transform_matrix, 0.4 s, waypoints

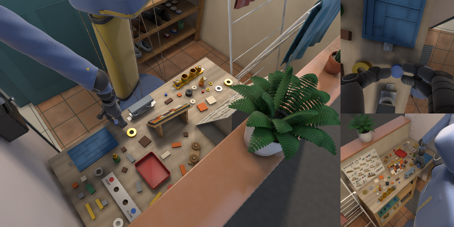R 248 -665 31, 0 0 -100, -94 34 1, 22, tips 0 -25 158, 15 19 160, -15 20 160. Base. Camera 722 -1112 1009, -19 51 -84, 93 36 1
matrix: -0.345 -0.939 -0.005 0.248 -0.939 0.345 0.001 -0.665 0.000 0.005 -1.000 0.031; gripper: 0.022; thumb: 0.000 -0.025 0.158; index: 0.015 0.019 0.160; middle: -0.015 0.020 0.160
base: 0.000 0.000 0.000

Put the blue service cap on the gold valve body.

matrix: 0.213 -0.977 0.006 0.278 -0.977 -0.213 0.003 -0.607 -0.001 -0.006 -1.000 0.101; gripper: 0.007; thumb: 0.000 -0.019 0.156; index: 0.015 0.013 0.157; middle: -0.015 0.015 0.158
